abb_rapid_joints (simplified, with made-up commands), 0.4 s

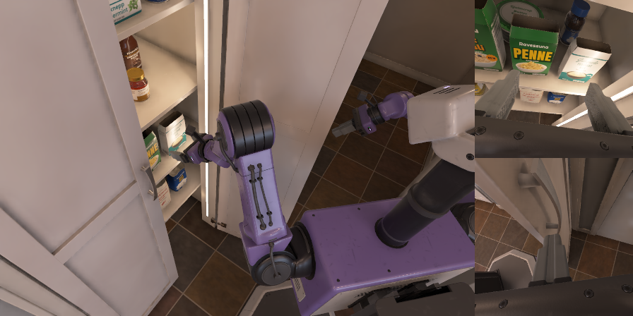R joints 115 65 68 114 110 57 -51, 495 -130 1052, 18 68 -71, 96 -29 -3, 0. L joints 154 8 -5 127 36 45 145, 536 400 1008, 66 52 -55, 65 -75 7, 88. Torso joints 746. Camera -142 406 1800, 60 -17 -78, -19 -98 8
T_ROB_R: MoveAbsJ [115.1,64.9,68.2,114.4,110.5,56.8,-50.7], v10, fine, tool0;
T_ROB_R: g_MoveTo 0.0;
T_ROB_L: MoveAbsJ [154.4,8.3,-5.4,126.8,36.3,44.6,145.3], v10, fine, tool0;
T_ROB_L: g_MoveTo 87.8;
Set_torso [746.3];

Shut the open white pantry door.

T_ROB_R: MoveAbsJ [107.0,51.8,72.5,92.7,120.8,66.7,-76.0], v300, fine, tool0;
T_ROB_L: MoveAbsJ [145.3,27.3,-7.0,131.4,12.0,48.6,150.8], v300, fine, tool0;
Set_torso [745.4];
